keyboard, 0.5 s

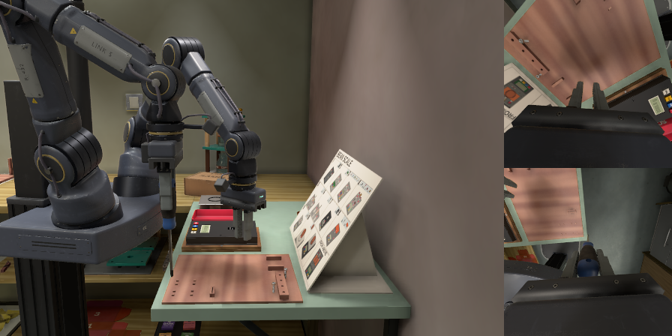R -161 216 763, 0 100 0, 3 0 -100, 33. L -20 359 968, 0 100 1, -78 0 62, 18. Base. Camera 443, 0 19 98, 100 -1 0

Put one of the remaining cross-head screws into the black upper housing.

R> x33 L> d58 f17 s112 q24
